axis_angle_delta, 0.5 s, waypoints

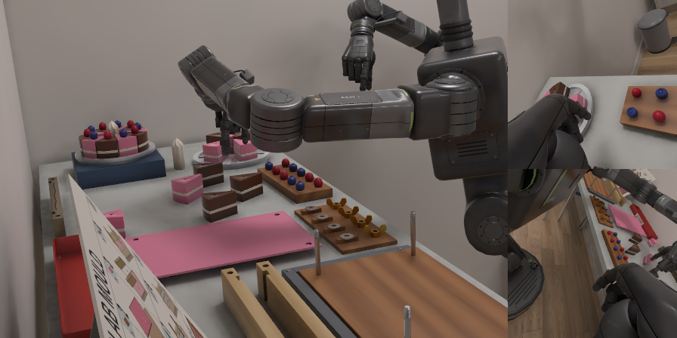R 296 -261 1012, -1 0 -100, 0 100 0, 51, tips 15 1 125, 15 92 126, 6 43 74, -10 40 66, -21 39 59. L 538 89 949, 0 0 -100, 12 99 0, 59, tips 15 3 124, 15 -98 126, 6 -44 74, -10 -40 66, -22 -39 60. Base. Camera -24 1548 1337, 32 -90 -28, -95 -32 -7

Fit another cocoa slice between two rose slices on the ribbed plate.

right position: 0.0 0.0 0.1; rotation: -0.38 -0.91 0.14 0.1; gripper: 5.1; thumb: 0.0 0.0 0.0; index: 0.0 -0.1 0.0; middle: 0.0 0.0 0.0; ring: 0.0 0.0 -0.1; little: 0.0 0.0 0.0
left position: -6.5 10.9 -0.5; rotation: 0.02 0.01 -1.00 33.3; gripper: 5.9; thumb: 0.0 0.0 0.0; middle: 0.0 0.0 -0.1; ring: 0.0 0.0 -0.1; little: 0.0 0.0 0.0
base: 0.0 0.0 0.0
